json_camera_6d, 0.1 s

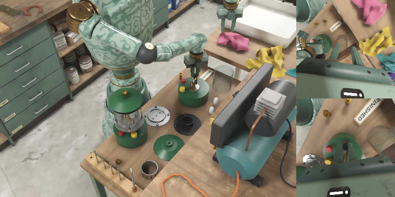R 240 -125 1631, 5 68 73, 97 -22 14, 16. L 386 -339 1546, 7 69 72, 100 -6 -4, 36. Base. Camera 1209, -6 -69 -72
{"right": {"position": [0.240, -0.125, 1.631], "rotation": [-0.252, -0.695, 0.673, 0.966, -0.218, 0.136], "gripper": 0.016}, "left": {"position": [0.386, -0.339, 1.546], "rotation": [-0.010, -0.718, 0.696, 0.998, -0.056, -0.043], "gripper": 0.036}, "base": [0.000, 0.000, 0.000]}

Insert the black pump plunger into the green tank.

{"right": {"position": [0.240, -0.121, 1.635], "rotation": [-0.252, -0.694, 0.674, 0.966, -0.219, 0.136], "gripper": 0.000}, "left": {"position": [0.386, -0.339, 1.546], "rotation": [-0.010, -0.718, 0.696, 0.998, -0.056, -0.043], "gripper": 0.036}, "base": [0.000, 0.000, 0.000]}
